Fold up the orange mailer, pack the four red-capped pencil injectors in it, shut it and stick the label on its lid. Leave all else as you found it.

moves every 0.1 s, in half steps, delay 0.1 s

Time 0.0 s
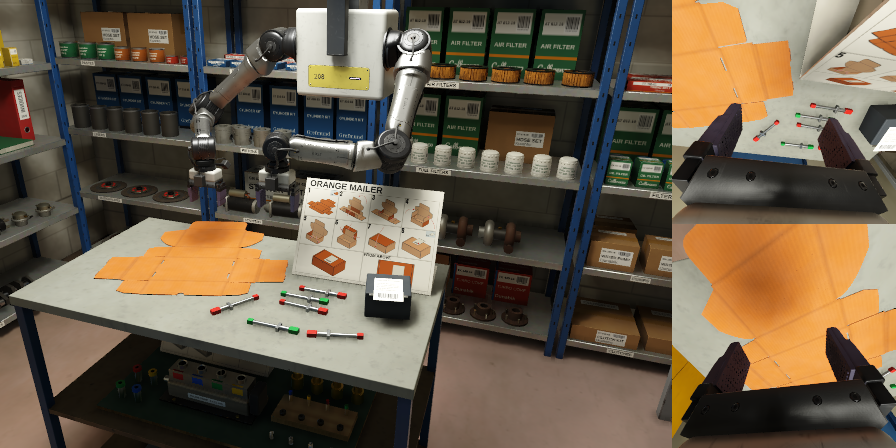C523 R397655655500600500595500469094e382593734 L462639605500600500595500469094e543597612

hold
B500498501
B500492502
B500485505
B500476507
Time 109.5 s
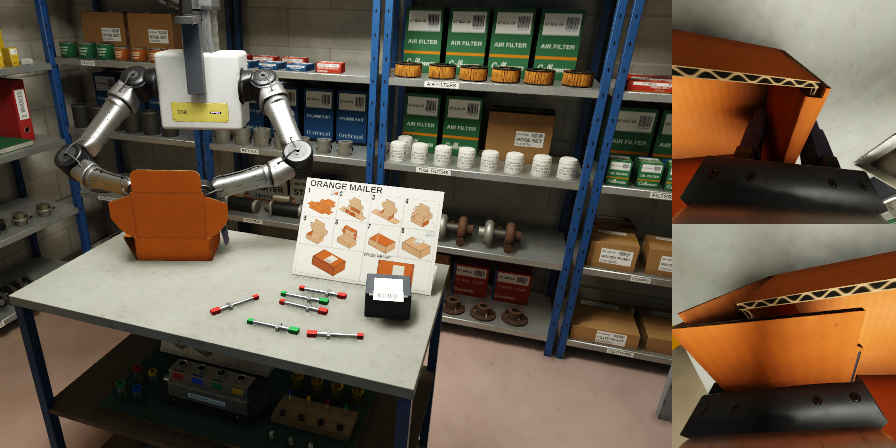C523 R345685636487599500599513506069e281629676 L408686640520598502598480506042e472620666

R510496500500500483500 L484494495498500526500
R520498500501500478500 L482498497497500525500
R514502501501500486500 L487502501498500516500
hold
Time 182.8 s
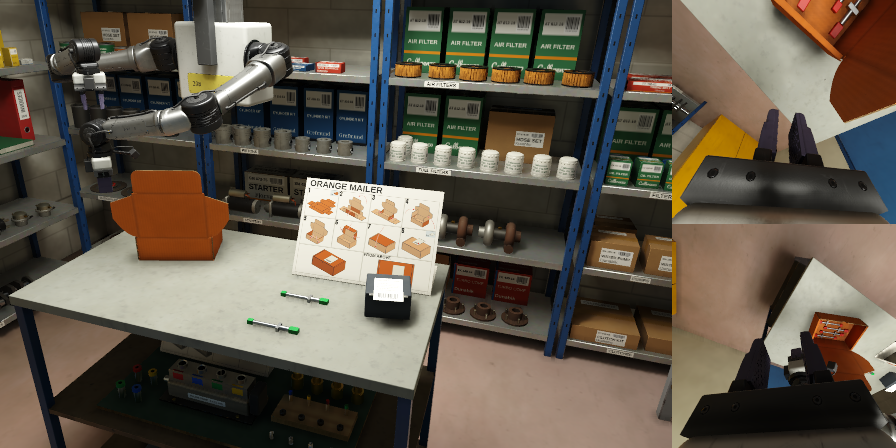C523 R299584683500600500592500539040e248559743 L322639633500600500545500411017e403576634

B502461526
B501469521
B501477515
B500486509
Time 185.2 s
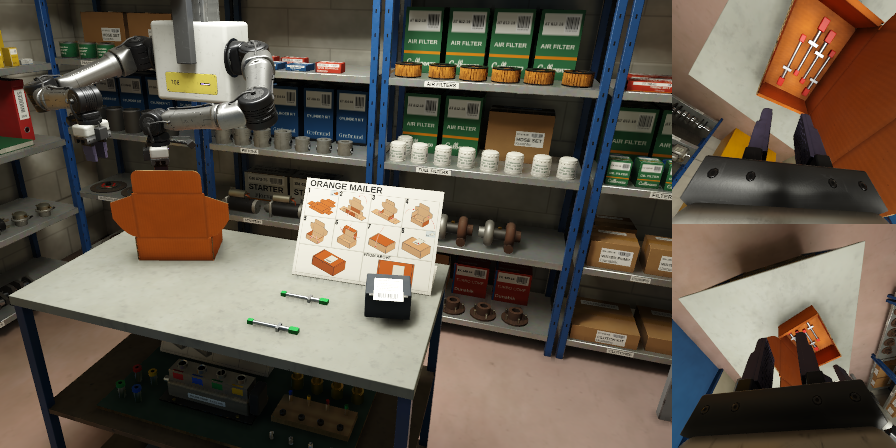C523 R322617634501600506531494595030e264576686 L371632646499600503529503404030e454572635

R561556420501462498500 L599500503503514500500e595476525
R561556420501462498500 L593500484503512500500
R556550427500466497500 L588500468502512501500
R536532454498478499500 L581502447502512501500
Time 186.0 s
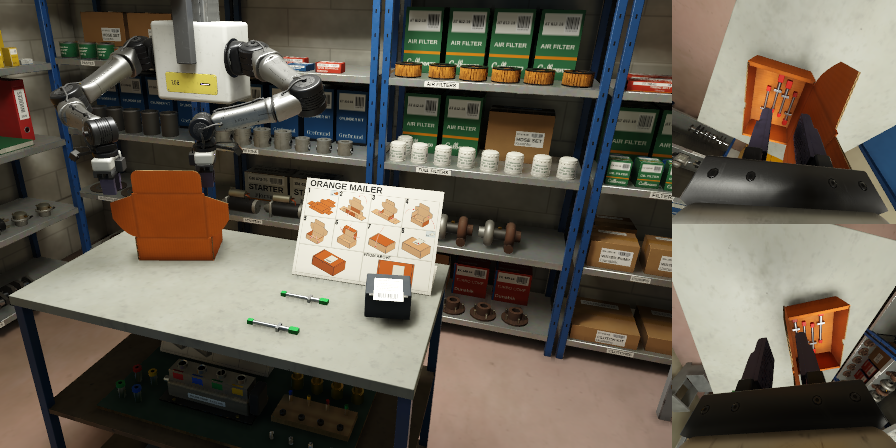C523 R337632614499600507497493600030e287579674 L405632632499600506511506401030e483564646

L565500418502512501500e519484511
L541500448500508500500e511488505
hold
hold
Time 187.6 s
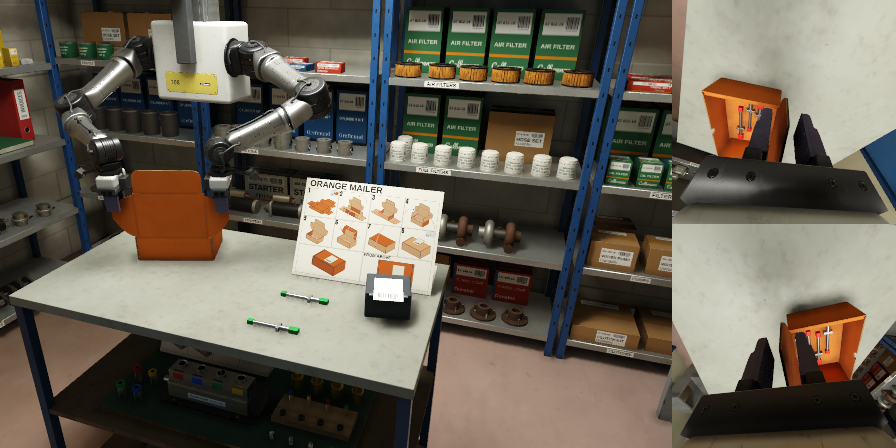C523 R337647616500600504499496600030e288585677 L418647619499600504506504400030e485567648

hold
hold
R500498500
hold
hold
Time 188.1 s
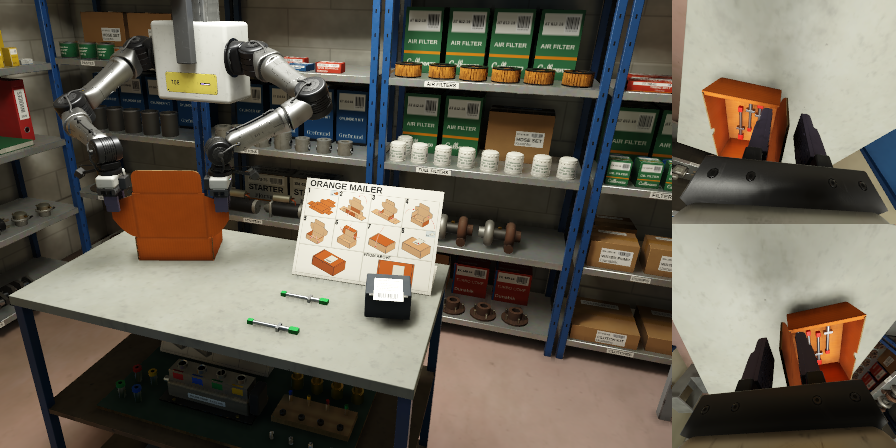C523 R337646616500600504499496600030e288585677 L418647619499600504506504400030e485567649

hold
R500500500500500500495 L500500500500500500495
hold
R500500500500500500495 L500500500500500500495
R500500500500500500495 L500500500500500500495
L500500500500500500495
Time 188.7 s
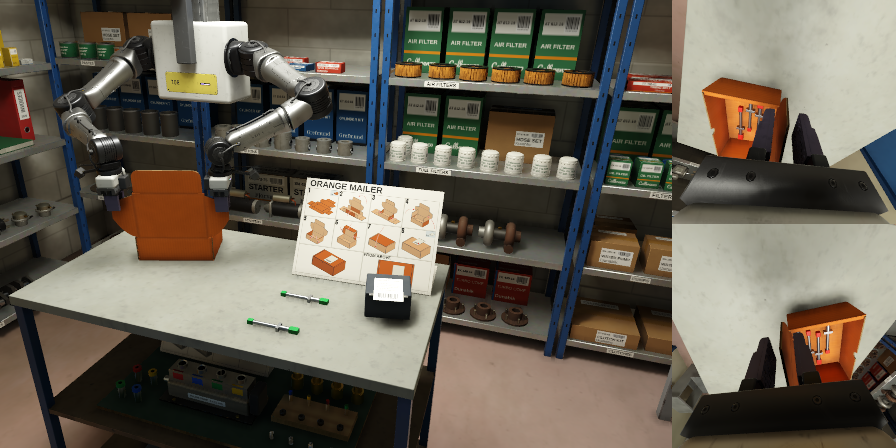C523 R337646616500600504499496600021e288585677 L418647618499600504506504400025e485567649

R500500500500500500495
L500500500500500500495
R500500500500500500495 L500500500500500500495
hold
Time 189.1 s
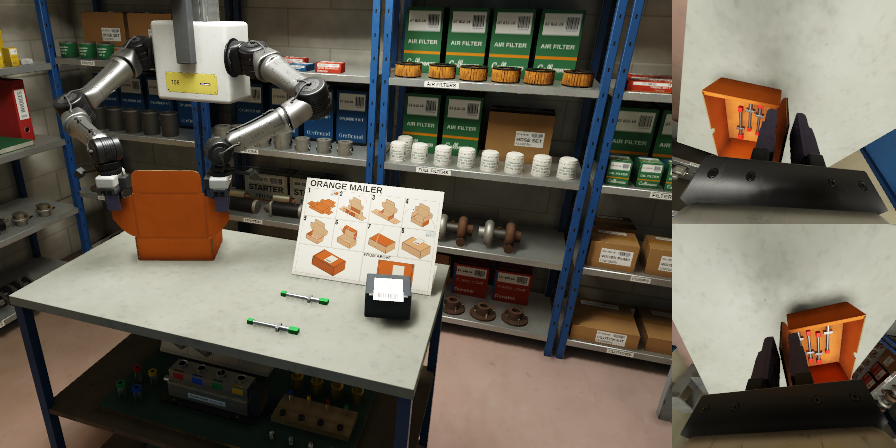C523 R337646616500600504499496600011e288585677 L418647618499600504506504400016e485567649

R500500500500500500497 L500500500500500500495
hold
R500500500500500500497 L500500500500500500497
hold
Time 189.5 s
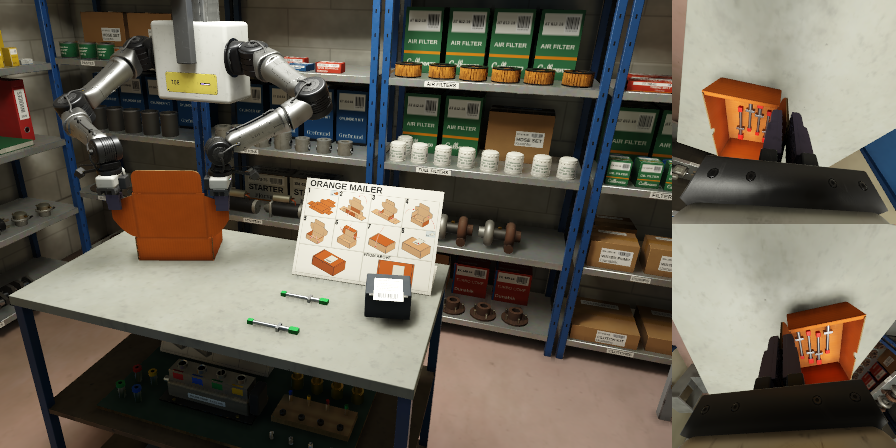C523 R337646616500600504499496600003e288585677 L418647619499600504506504400003e485567649

R500500500 L500500500500500500497
R500500500500500500504
hold
L500500500500500500504
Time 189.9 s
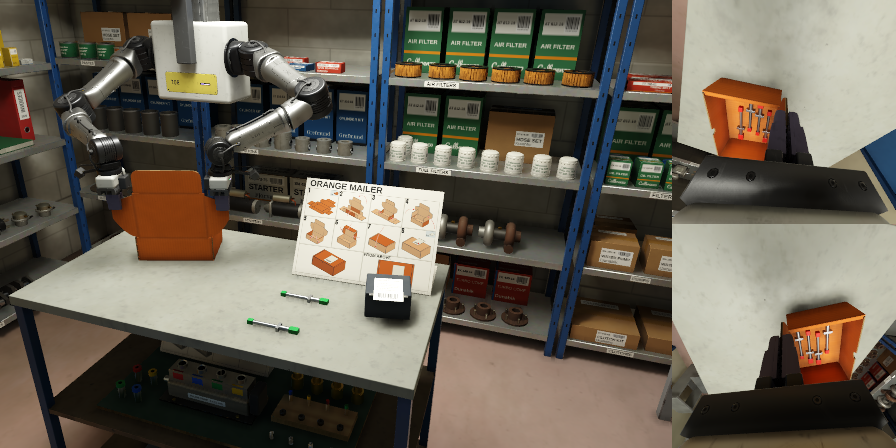C523 R337646616500600504499496600002e288585677 L418647619499600504506504400002e485567649

hold
hold
hold
hold
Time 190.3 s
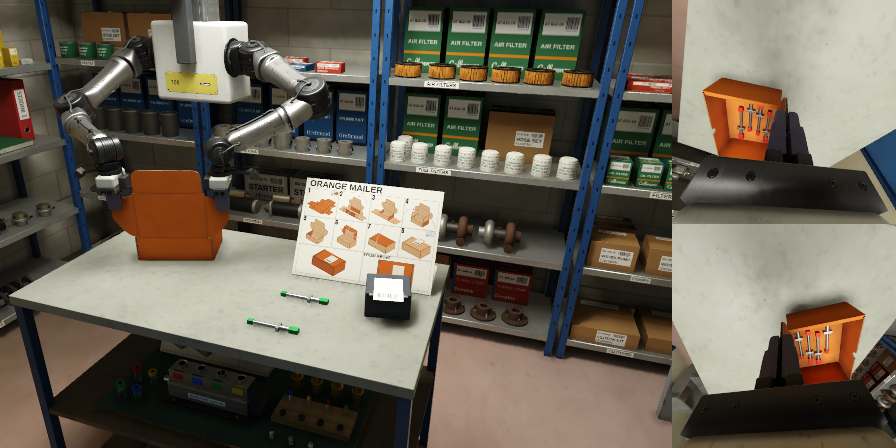C523 R337646616500600504499496600002e288585677 L418647619499600504506504400002e485567649

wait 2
R501500513499526502500 L499500512498472499500
R504500525499552502500 L495500524500446497500
R506500532500564503500 L492500528500436497500
R510500530500566503500 L489500529501434498500
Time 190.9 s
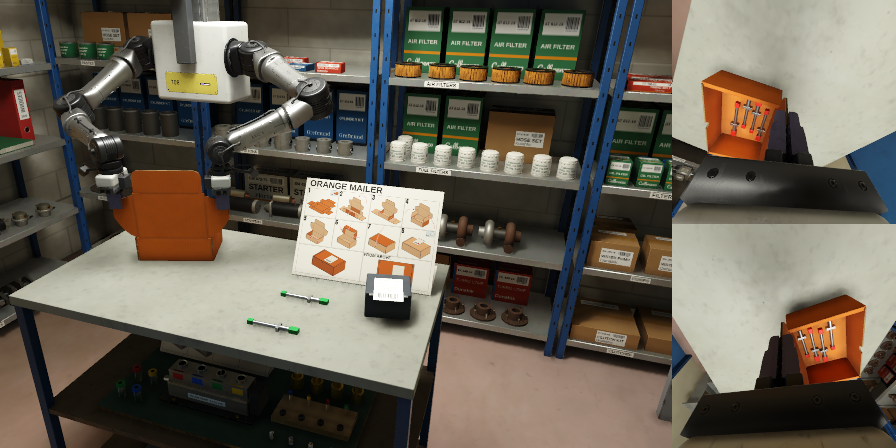C523 R338646618500600503517497598003e286587679 L417646621500600503524503403003e486567649

R514500528500566503500 L486500527502434497500
R517500525502566501500 L482500524502434497500e492510497
R519500521502564501500e502514507 L479500522502436497500e489508495
R522500521500564503500 L476500519502436497500e488510493
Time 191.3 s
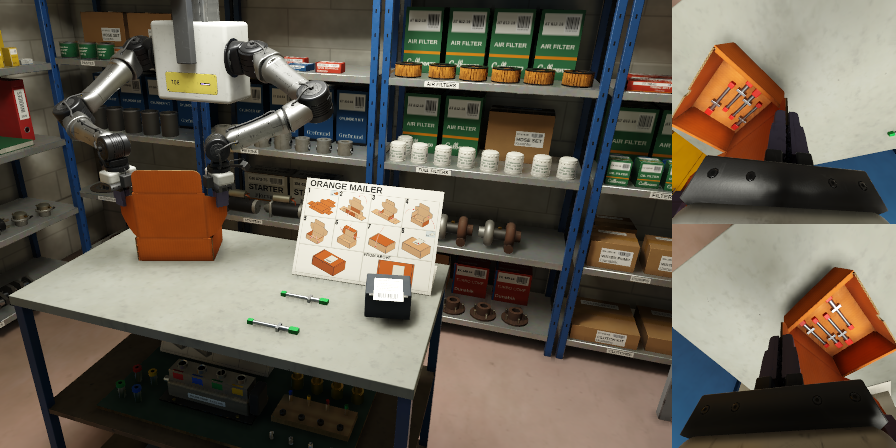C523 R340646624500600503561498580003e284591682 L415646627500600503566503425003e487570650

R523500519500566503500 L473500517501436498500e485514494
R525500516502566501500 L472500514501436498500e483514493
R528500513502564501500 L470500510501436498500
R528500508500564503500 L470500508501434498500
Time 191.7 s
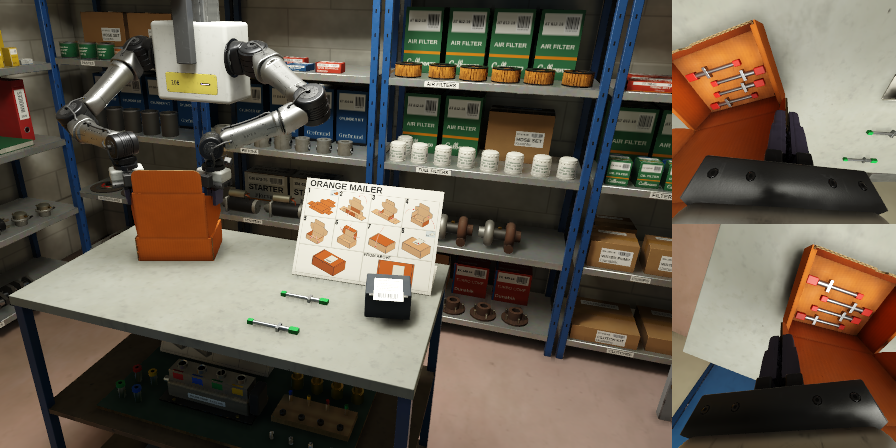C523 R345646628500600503590499543003e286594683 L409646630500600503593501464003e484572649

R529504511494564501500 L469504509494434498500
R527508517484560498500 L471508513486440499500
R516518526471538496500 L481518526470462500500
R505526534458514496500 L492526534458486499500
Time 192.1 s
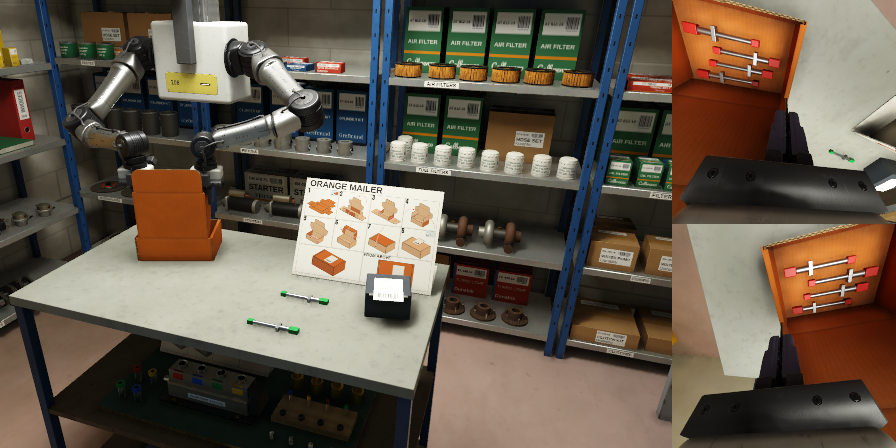C523 R351647631500600498600500498003e289600685 L403647632500600498600500510003e480577648

R499532539452502497500 L497532538451498499500
R498536536450500498500 L498536536451500499500
R498538530450500498500e466534557 L499540532451500499500e485548517
R498538526452500497500 L500540527454500499500
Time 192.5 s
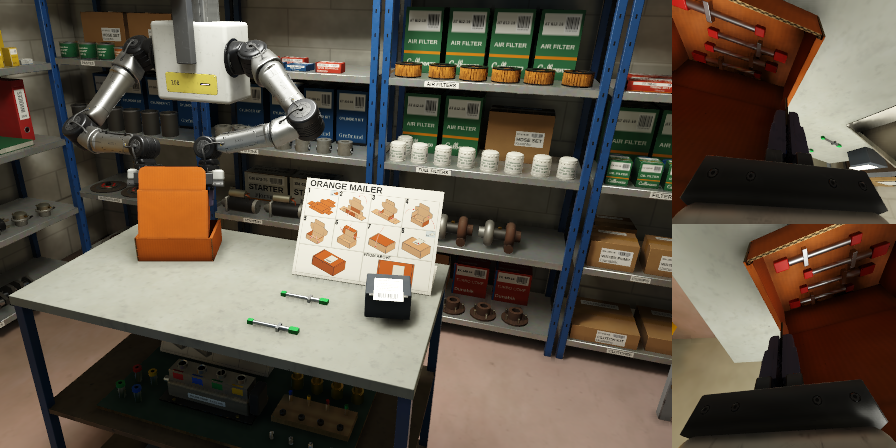C523 R352653638501593464600496493003e281608697 L402653639501593464599504515003e479585652

R499538522457500498500 L499540522457500498500
R499536519460502498500 L499538519460500498500
R499532514464500498500 L499534514464500498500
R499526509471500499500 L500528510471500499500
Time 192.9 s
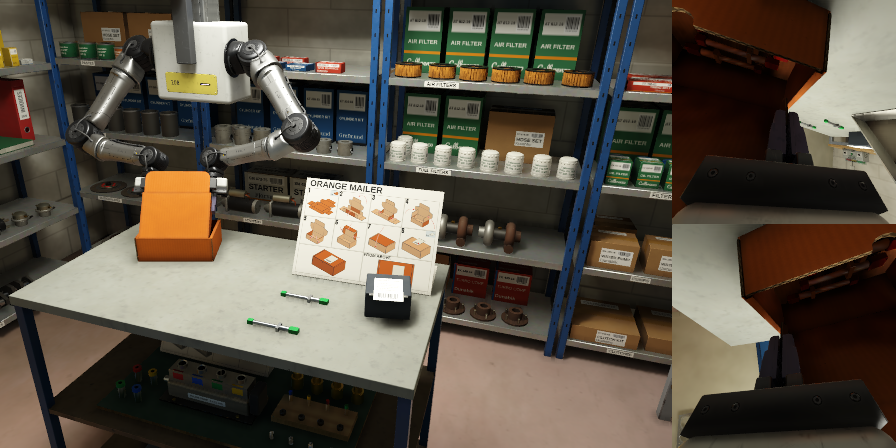C523 R351662643503574433599492494003e278617711 L402662645503574433599508513003e474599657

R500514503483500500500 L500518503483500500500
R500504500
L501502498
hold
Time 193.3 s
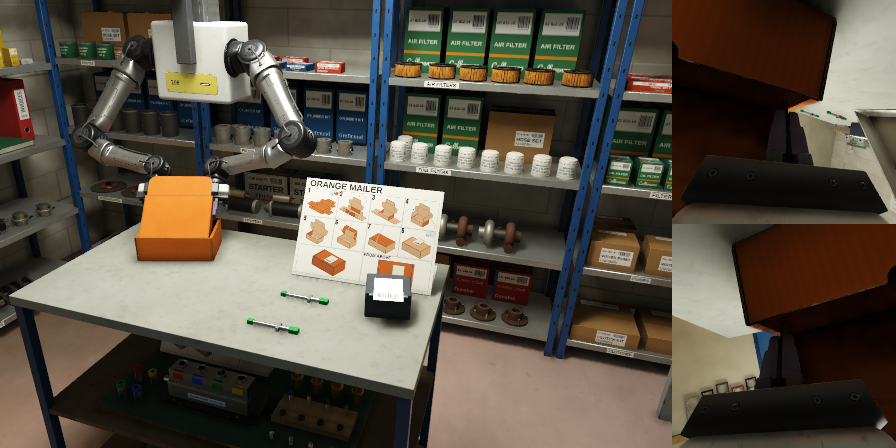C523 R351665644503567426600491496003e278619714 L402665646503567425599509512003e472601658

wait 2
R500498500500500500540
R500498503500500500540
R500496503500500500540
R500492507500500500540e494496498
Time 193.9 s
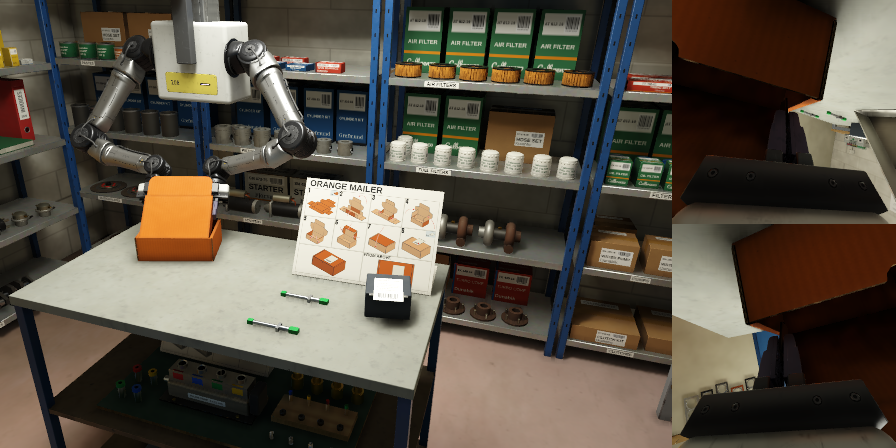C523 R351664644503567426600491496009e278619714 L402665646503567426599509512003e472601658

R496472532500500500540e482494507
R487452555500500500539e467492521
R450466541e446480530
R417488509502500501500e430466528
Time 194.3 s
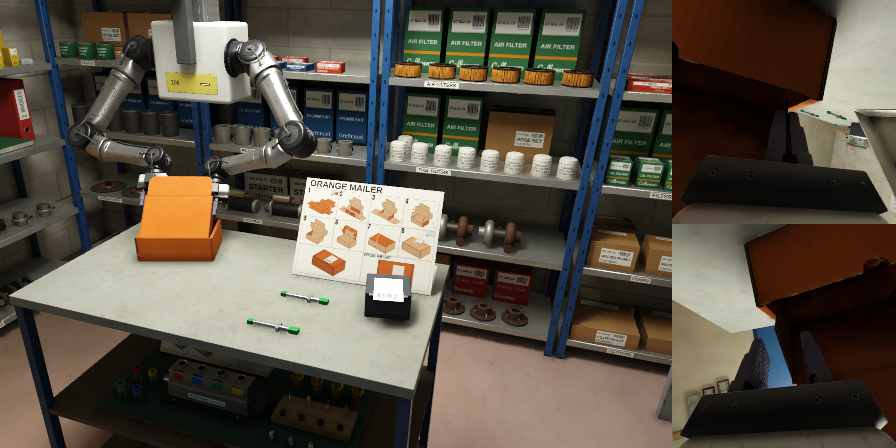C523 R350657652503567426600491496045e274618716 L402665646503567425599509512003e472601658

R410496484512490507500e429446502
R432492478528478513500
R456480473545466520500
R471474472555458526500
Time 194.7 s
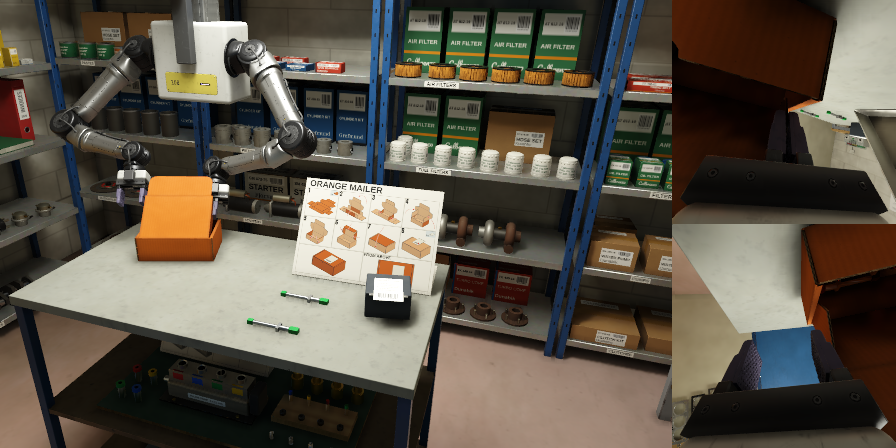C523 R333656649506577436600498506062e260608717 L402665646503566425599509512003e472601658

R478466472560452529500
R485460477559452528500
R497446483547450524500
R510432490533448519500
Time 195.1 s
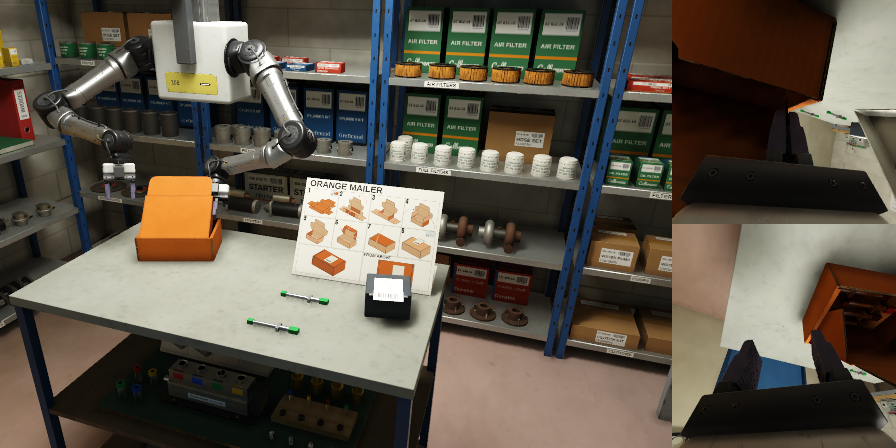C523 R329648643504596474591508540062e259589699 L402665646503567425599509512003e472601658

R524418498522446514500
R540414507515446511500
R554428517511446508500e530452455
R567450527511446505500e540462455
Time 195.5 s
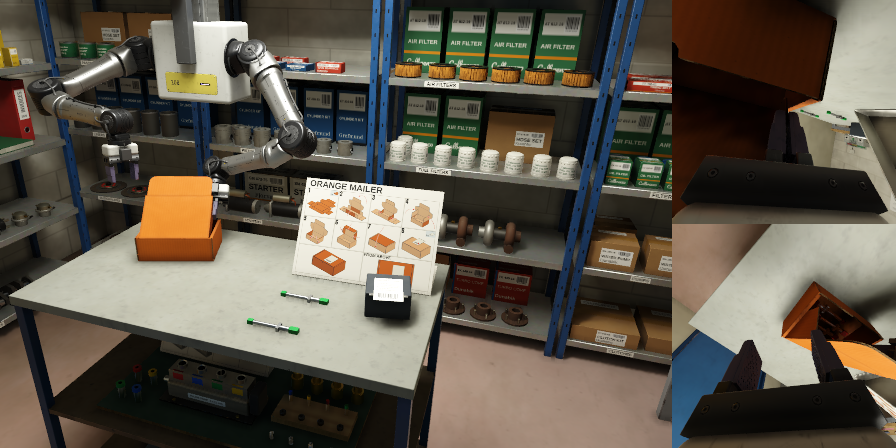C523 R335631644501599489567507574062e263576688 L402665646503567425599509512003e472601658

R580472533510446503500
R589486541512446501500
R596498545512446501500
R597504546509446501500
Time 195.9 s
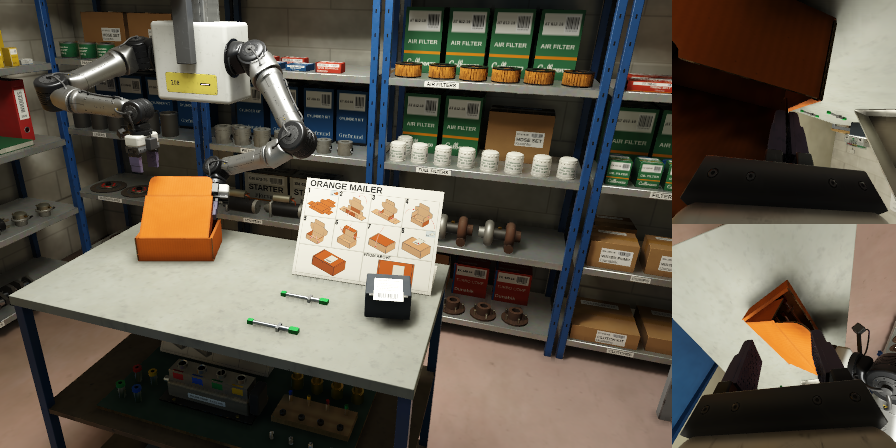C523 R353626651501600498533501594062e273571678 L402665646503567425599509512003e472601658

R593512546509448501500
R581518542509452501500
R553536529507470500500
R525548516
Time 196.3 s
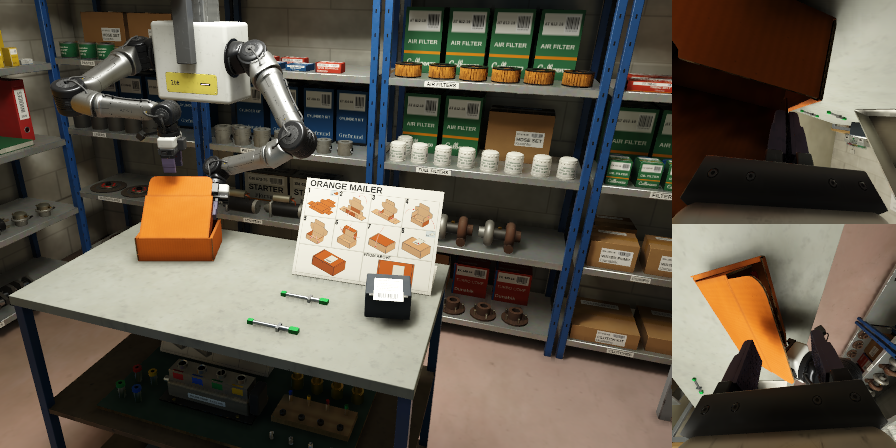C523 R371629661500600505497495600062e289573671 L402665646503567425599509512003e472601658

R505534506
R500512503
hold
hold
L500500500500500500522
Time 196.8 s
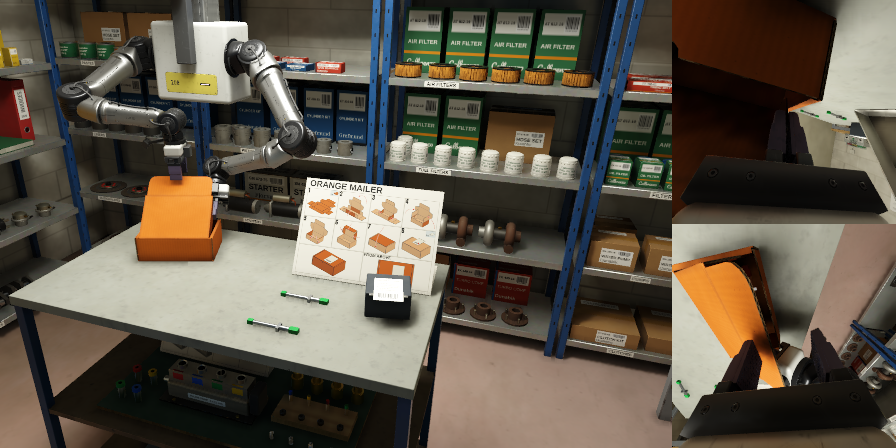C523 R373635662500600505496495600062e293577672 L402665646503567425599509512003e472601658

L499500502
L499498502e496496495
L500492507
L501470533
R500502500 L509452556
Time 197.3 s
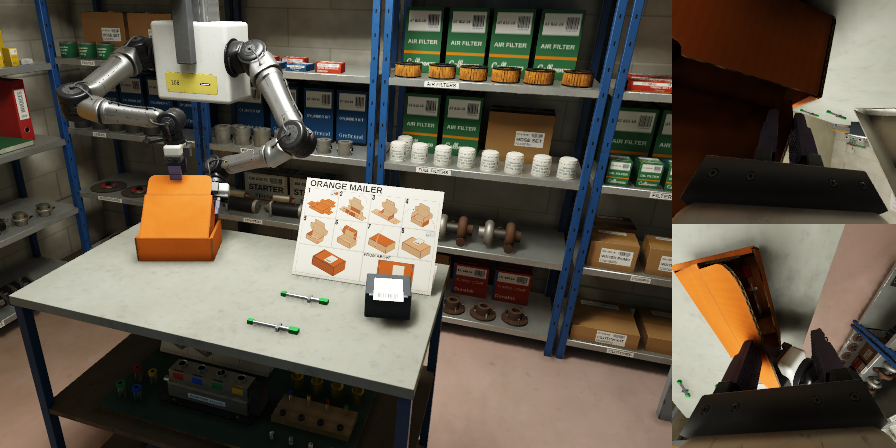C523 R373634662500600505496495600062e293577672 L402663647503567425599509512021e472601658

L546464546e542482514
L583488516503502500500e573456519
L589496491515510493500e587430514
L569490484531522488500e580412506
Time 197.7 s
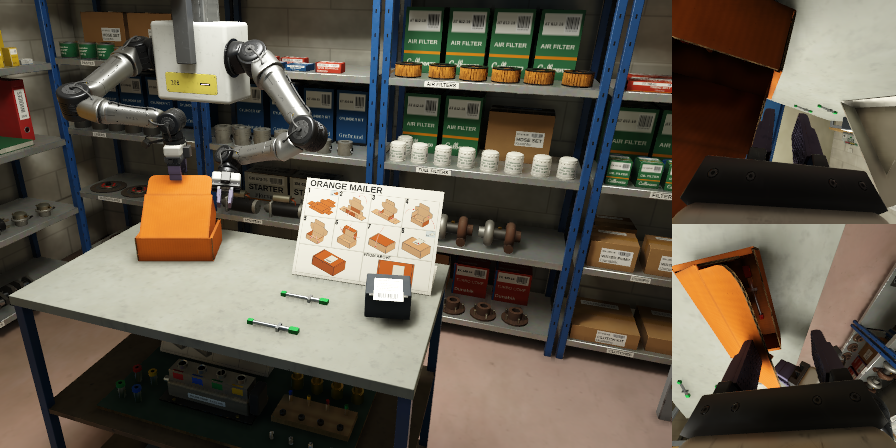C523 R373635662500600505496495600062e293577672 L413657654502568427599508510025e481597661

L544480477547536483500e565398496
R499504504 L531474475558544478500e550396489
R499526522 L523474472562546476500e529406484
R498552540 L515476469561546478500
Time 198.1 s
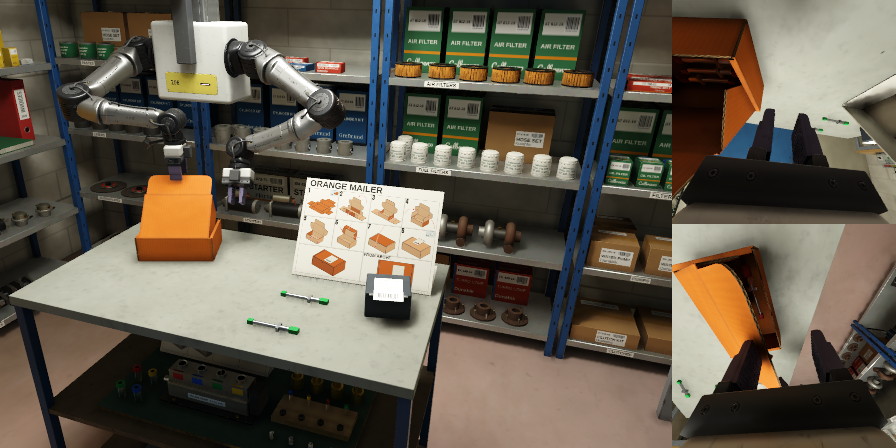C523 R373637663500600505496495600062e293578672 L423653648498592461598494480025e496572660

R497568548 L501484454552548483500
R497574545 L487492436540550490500
R497576538 L472504420532552494500
R498580530e506540519 L461512412527552497500
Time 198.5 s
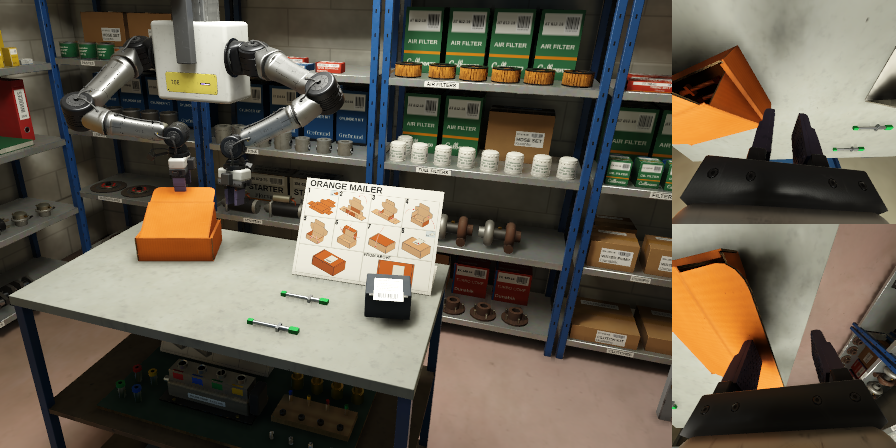C523 R372650672500600505496495600062e293585675 L422650638499599489586496449025e494564655

R498582523 L448518412524554498500
R499582514 L442522420523554499500
R500572507 L432526433522554504500
R500560500 L424530442523552509500
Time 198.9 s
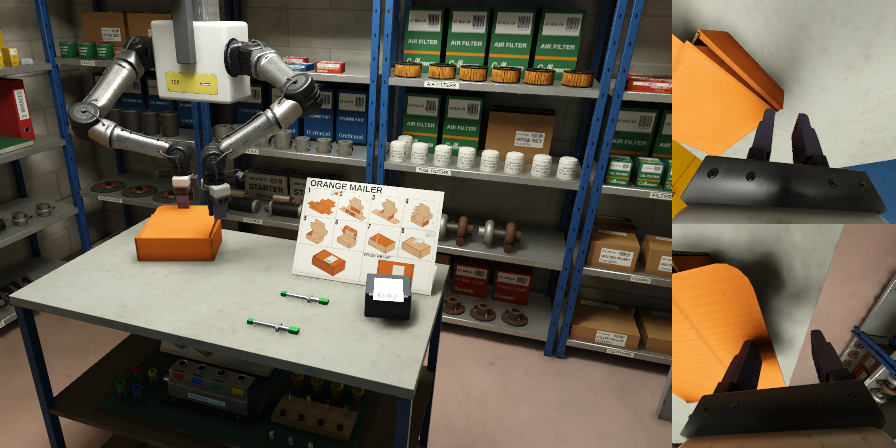C523 R372667676500600505496495600062e295594680 L411655620499600508560507420025e478564643

R500552493 L414534452522552511500
R500542490 L410536461522552511500e384546472
R499504502 L409540468523552512500e377550482
R499456522 L416544473521550513500e376556493
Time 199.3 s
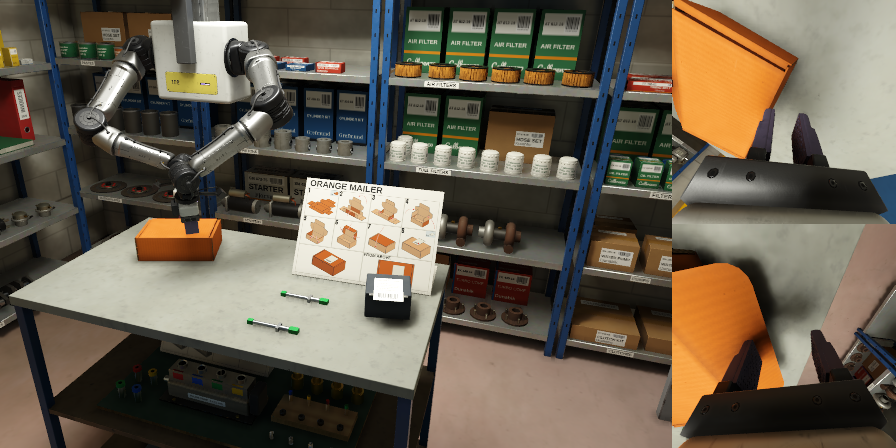C523 R372676674500600505496495600062e297600683 L392662610497597525525525407025e455572635

R496432539 L440560491513534509500e401556507
R496432546 L468568504505516504500
R499452542 L492552507500504500500
R502476528
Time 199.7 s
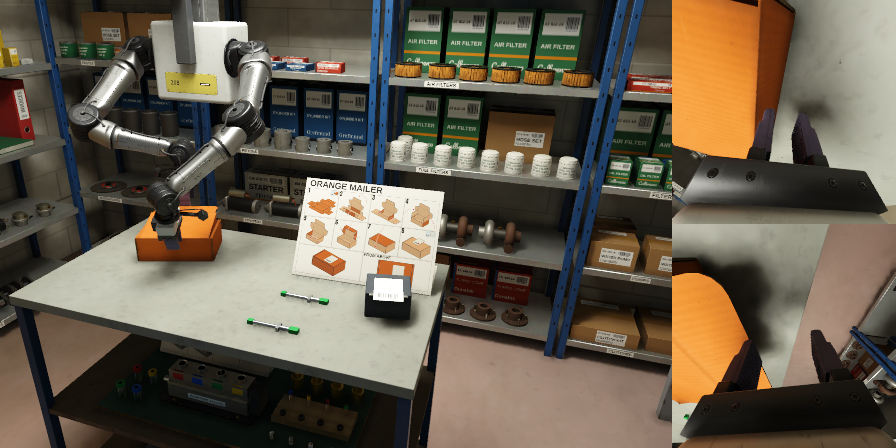C523 R372663682500600505496495600062e293596681 L381674609498594535504535406025e434583636

R501492513
hold
hold
hold
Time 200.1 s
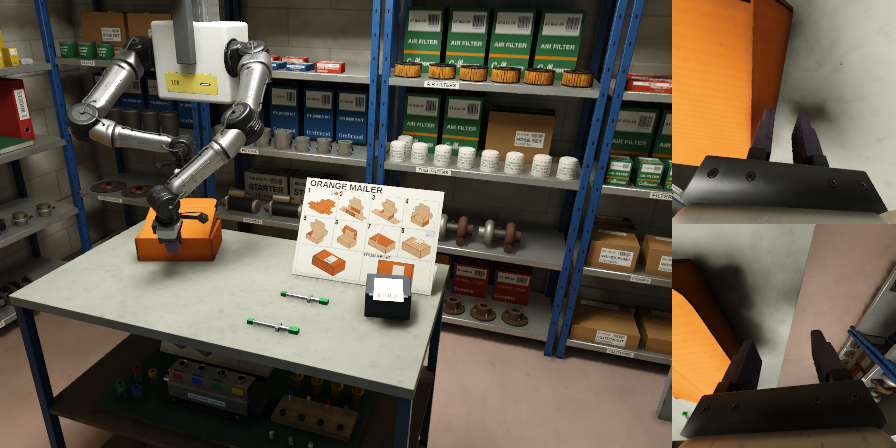C523 R372661685500600505496495600062e293596681 L381675609498594534504534406025e433585637

R501484491516500502500 L499502512
R504470481530500502500 L499504522500502500500
R504476474523500499500 L500504517
R502496474508500499500
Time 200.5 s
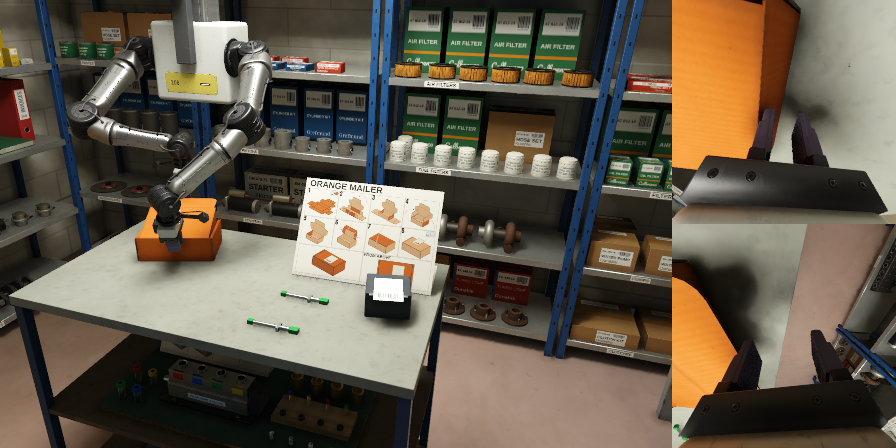C523 R372657682499598519496481598062e293593679 L381675612499594534503534406025e435585637

R501508476 L498500503
R501510471e508492493
R501512461497502500500
R501516454494502501500
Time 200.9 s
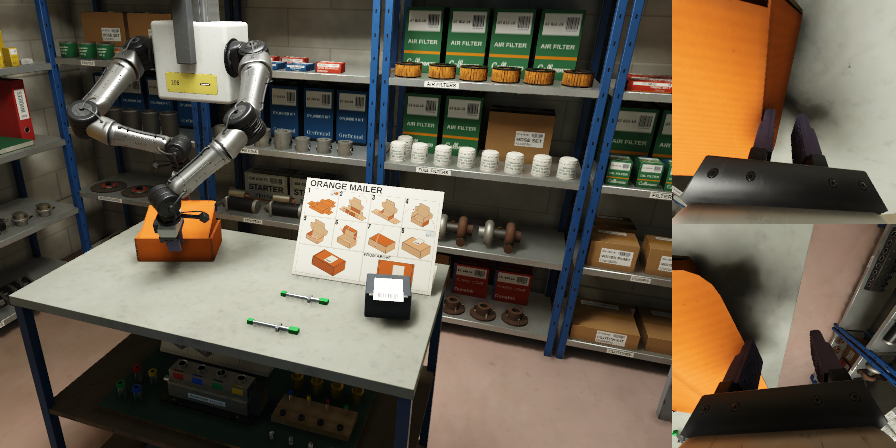C523 R372659678499598521496479598060e294593679 L381675611499594533504533406023e435585637

R501520454493500500500
R500522456490500500500
R500524456488502499500
R502528457487502501500
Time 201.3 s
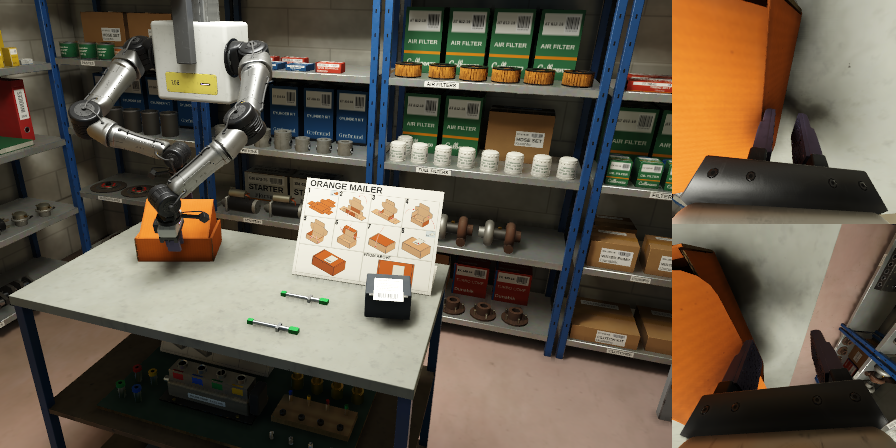C523 R373663669499599516496484599061e297593678 L381675611499594533504534406024e435585637

R503528462484500501500
R502526470481500499500
R499530484483500500500
R500534497486500499500
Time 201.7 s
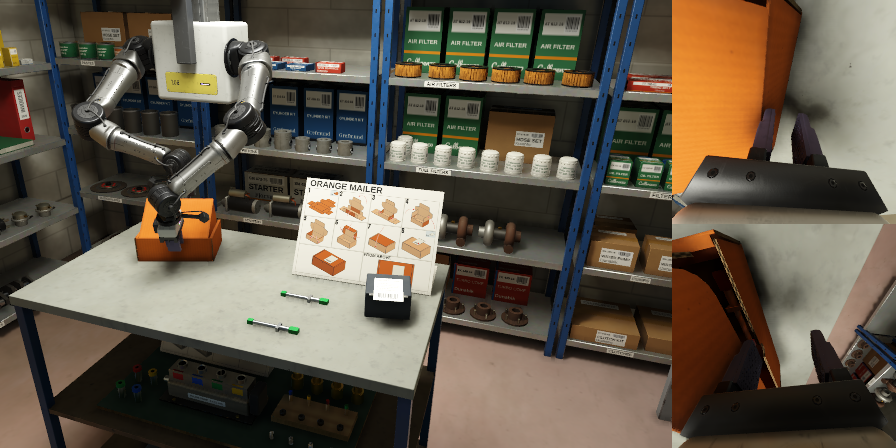C523 R373670662500600504496496600061e299595679 L381675612499594534503534406024e435585637

R499534504
R499528504
R499518502500500500500
hold
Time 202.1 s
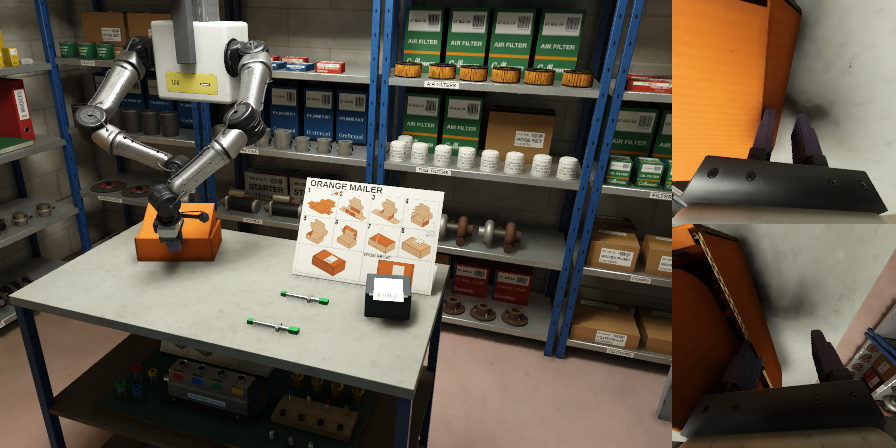C523 R373675663500600500496500600062e299597680 L381675612499594534503534406024e435585637

R500504500
hold
L499500502
L500496490
L500488480
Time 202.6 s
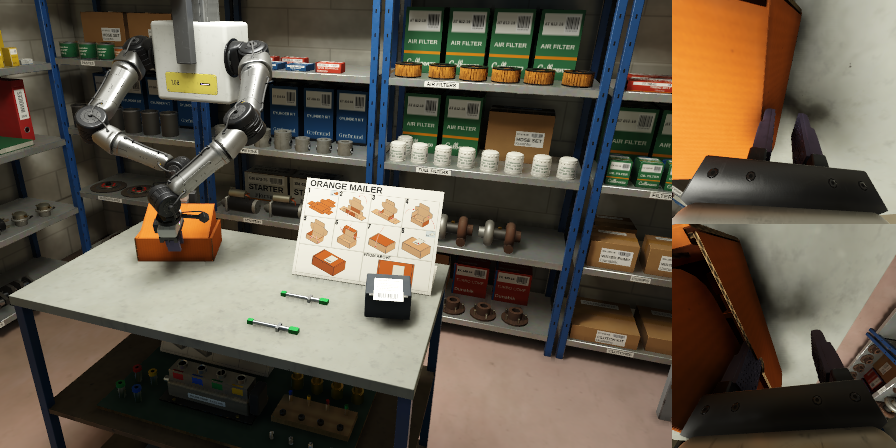C523 R373675663500600499496501600062e299598680 L381675611499594534503534406024e434585637

L499458484500498500500
L500428507
L499424546500500500500
L497440585e560452489
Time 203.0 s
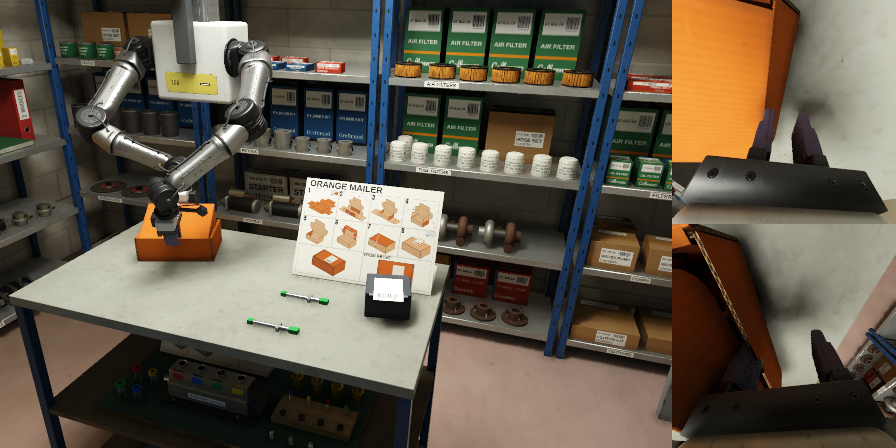C523 R373675663500600499496501600062e300598680 L381667610498594534504534406025e438580635

L494466612e548466495
L494488612e532486501
L495510581
R499498502 L499524539
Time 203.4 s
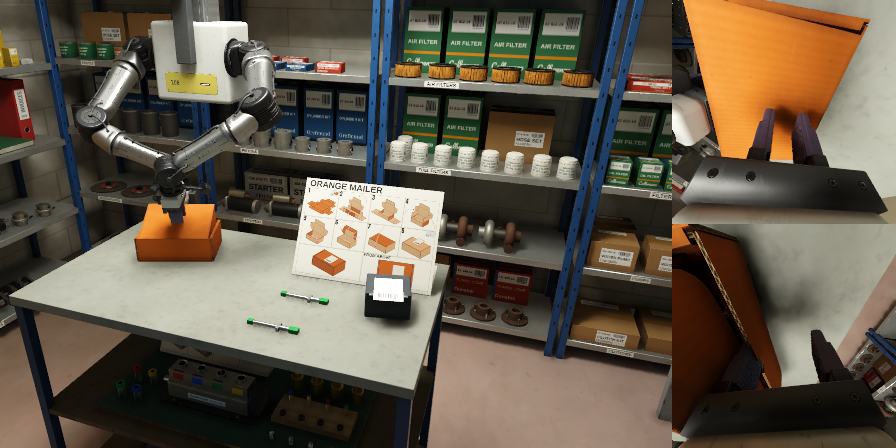C523 R373675663500600499496501600062e300598680 L380659630499594534504534406025e448573634

R497484500 L501526516497500500500
R498466499 L499520509493500500500
R499444502 L499520509484500498500
R497430510e480464483 L500526510476500499500
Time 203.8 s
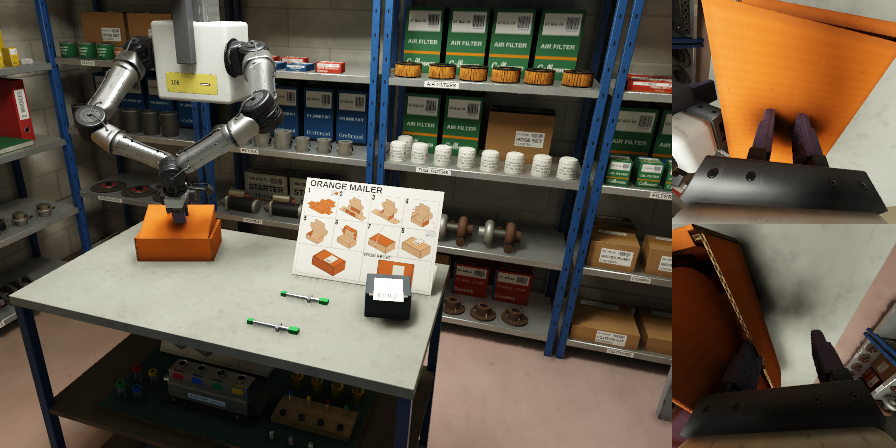C523 R373673663500600500496500600062e299597680 L380662635498595531504531405024e448575635

R497424528e477462483 L500528510468500499500
R500424537 L500528507467500498500
R498436536 L501524506470500498500
R498452526 L500522503473500500500
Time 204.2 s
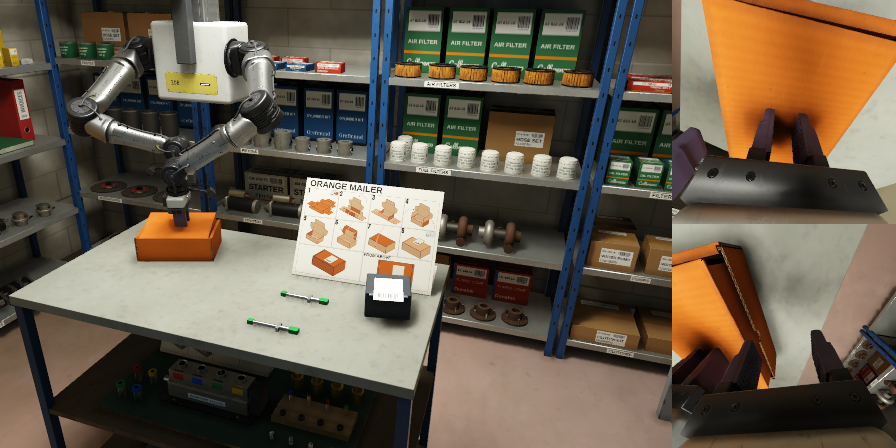C523 R372657668500600500496500600062e294589677 L380667637499599511504511401025e447575635

R499474512 L500518500481500499500
R502492504 L500514500490500500500e490504500
L500508500496500499500
hold
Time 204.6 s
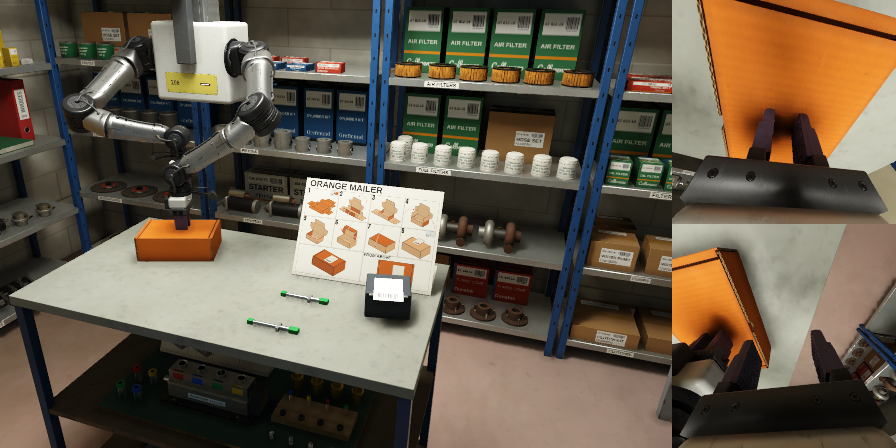C523 R372651671500600500496500600062e293587676 L380671638500600497505497400025e446577635

hold
hold
R458480504500516500495 L501460498500500500495
R417458509500530500500 L506420499
